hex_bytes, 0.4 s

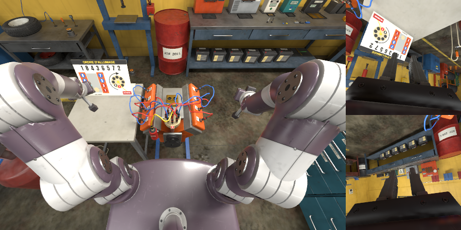R 357 492 451, 32 55 77, -92 -1 39, 30. L -422 473 434, -36 73 58, -85 0 -53, 29. Base. Head 0 57. Camera 1747, 0 84 54, 100 0 0

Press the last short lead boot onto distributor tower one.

7104EE7F897A7968D7AED8037FD7F8800800800B08800800800800800
